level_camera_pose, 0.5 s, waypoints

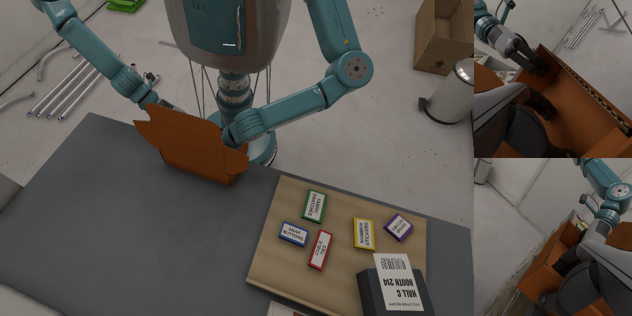R -199 700 539, 8 100 -4, 92 -9 -38, 19, tips 15 30 123, 21 63 124, 5 65 124. L -88 721 444, -8 98 -16, 94 2 -35, 62, tips 15 -8 124, 20 -86 126, 4 -84 125. Base. Camera 1499, -2 85 53, 100 3 0
R450675385508600496592491462019t500500500i500500500m500500500 L478680361492598484594502465062t500500500i500500500m500500500 B500500500

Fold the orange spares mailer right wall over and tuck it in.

R450674385508600496592491462002t502523493i499486496m500493499 L479683361494598484594500466047t500497500i501503500m499500500
